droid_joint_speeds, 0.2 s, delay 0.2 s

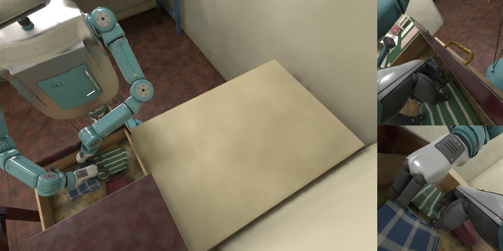R joints 37 28 -44 83 81 -66 -64, 445 -89 54, 1 16 -99, 1 99 16, 30, tips 15 24 124, 21 70 126, 4 68 125. L joints 57 7 -83 87 59 -62 -15, 356 -87 53, 0 16 -99, 1 99 16, 29, tips 15 -24 124, 21 -69 126, 4 -68 125. Torso joints 370. Base. Camera 879 178 1005, -42 20 -89, 50 87 -3

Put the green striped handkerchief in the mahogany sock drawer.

[0.25, 0.17, 0.04, 0.56, -0.17, -0.33, 0.79, 0.64, 0.000, 0.000, 0.000, 0.000, 0.000, 0.000, 0.000, 0.000, 0.000, 0.10, 0.29, 0.25, 0.69, -0.09, -0.19, 0.54, 0.64, 0.000, 0.000, 0.000, 0.000, 0.000, 0.000, 0.000, 0.000, 0.000, 0.000, 0.000, 0.000, 0.00]
